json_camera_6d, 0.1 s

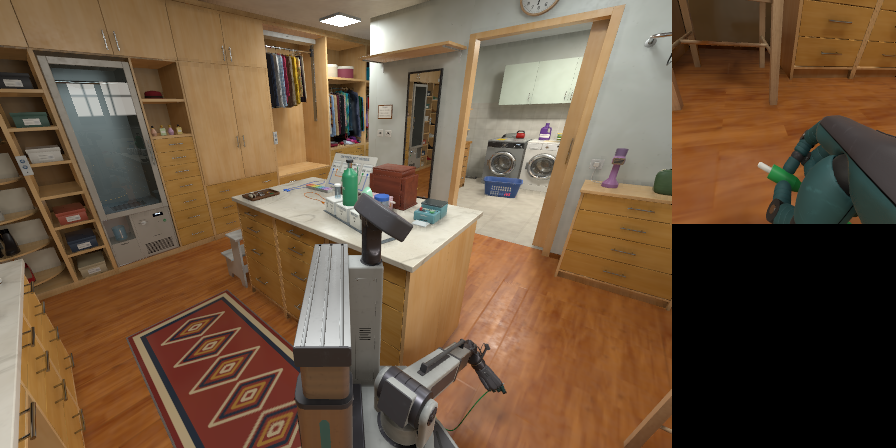R 772 776 1307, 52 72 45, 24 39 -89, 0, tips 17 37 104, 19 59 103, 7 32 69, -8 28 63, -17 31 55. Base. Camera 1475, -3 -92 -39
{"arm": {"position": [0.772, 0.776, 1.307], "rotation": [0.818, -0.574, -0.026, 0.242, 0.385, -0.890], "gripper": 0.000, "thumb": [0.017, 0.037, 0.104], "index": [0.019, 0.059, 0.103], "middle": [0.007, 0.032, 0.069], "ring": [-0.008, 0.028, 0.063], "little": [-0.017, 0.031, 0.055]}, "base": [0.000, 0.000, 0.000]}

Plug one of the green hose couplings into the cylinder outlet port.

{"arm": {"position": [0.768, 0.730, 1.292], "rotation": [0.770, -0.636, -0.058, 0.252, 0.385, -0.888], "gripper": 0.000, "thumb": [0.021, 0.063, 0.082], "index": [0.024, 0.038, 0.086], "middle": [0.007, 0.032, 0.069], "ring": [-0.008, 0.028, 0.062], "little": [-0.017, 0.031, 0.056]}, "base": [0.000, 0.000, 0.000]}
